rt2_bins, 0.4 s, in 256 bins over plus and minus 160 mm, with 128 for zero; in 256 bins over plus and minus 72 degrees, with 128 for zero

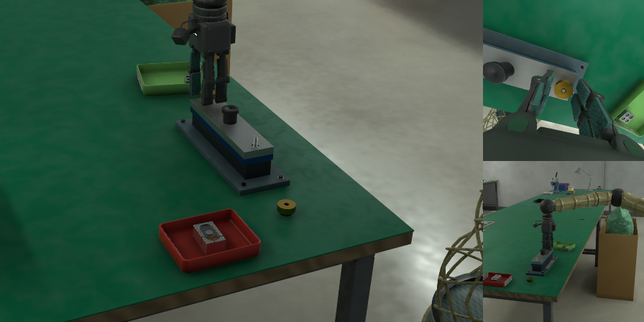R 814 -109 91, 0 0 -100, 26 -97 0, 42. Base. Camera 1086 1313 716, -21 -86 -47, -98 21 4

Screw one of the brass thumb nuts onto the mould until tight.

0 128 128 128 128 128 135 159 128 128 128
